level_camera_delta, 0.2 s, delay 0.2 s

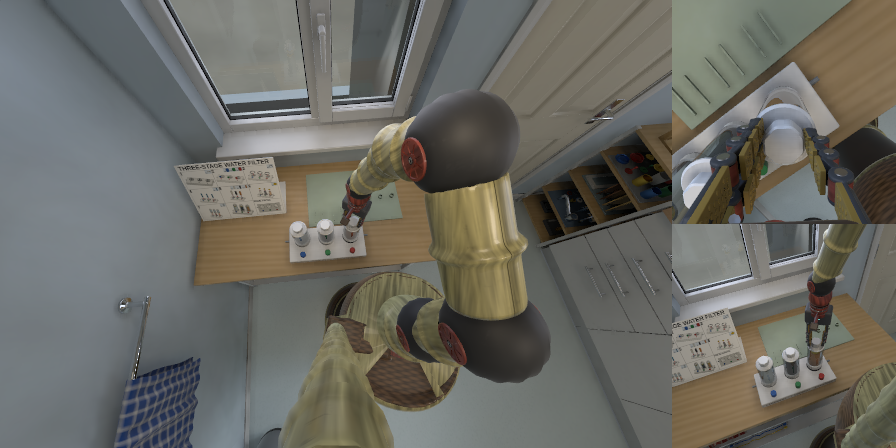R 72 848 339, 0 100 0, 87 0 -49, 40. Camera 1065, 0 93 36, 100 0 0

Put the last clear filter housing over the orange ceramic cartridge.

R500501499500613500491
